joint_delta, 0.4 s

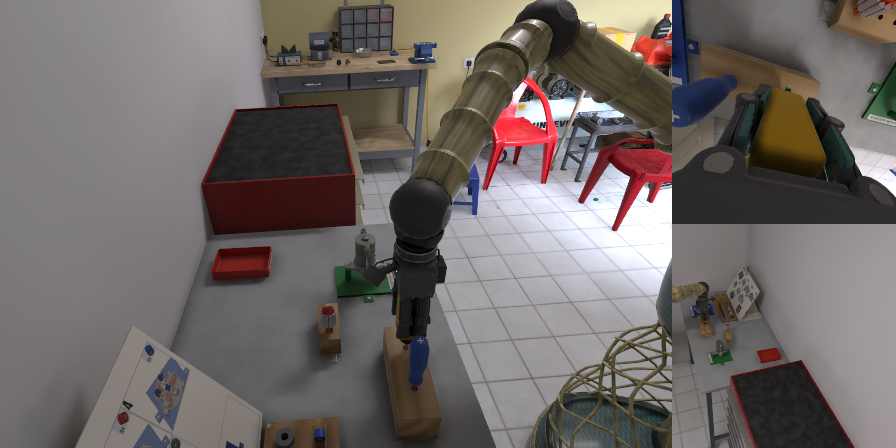R joints 122 0 58 84 -52 -67 53, 723 215 157, 0 0 -100, 25 -97 0, 42. Torso joints 573. Camera 729 699 695, 20 -79 -57, -98 -22 -4

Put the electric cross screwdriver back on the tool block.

R499499499500500501500490
